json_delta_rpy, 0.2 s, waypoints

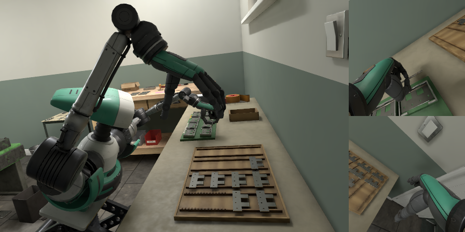R 554 -350 1174, -1 0 -100, 100 0 -1, 96, tips 15 -12 123, 21 106 124, 4 106 125, -13 107 122, -28 104 102. L 561 399 911, 16 -13 -98, -99 2 -17, 0, tips 18 -38 106, 19 -54 108, 7 -45 64, -10 -42 57, -22 -41 52. Base. Camera 621 -866 1304, -19 95 -25, 98 17 -13

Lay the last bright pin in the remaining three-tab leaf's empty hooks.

{"right": {"position": {"x": 0.3, "y": -0.2, "z": -0.2}}, "left": {"position": {"x": -2.2, "y": 54.6, "z": 0.5}, "rotation": {"roll": -0.5, "pitch": -0.2, "yaw": 0.0}, "thumb": {"thumb_x": 0.4, "thumb_y": -3.5, "thumb_z": -1.6}, "index": {"index_x": 1.2, "index_y": 3.7, "index_z": -2.2}, "middle": {"middle_x": 0.0, "middle_y": 0.4, "middle_z": 0.2}, "ring": {"ring_x": -0.2, "ring_y": 0.7, "ring_z": 0.2}, "little": {"little_x": 0.4, "little_y": 0.0, "little_z": 0.0}}}
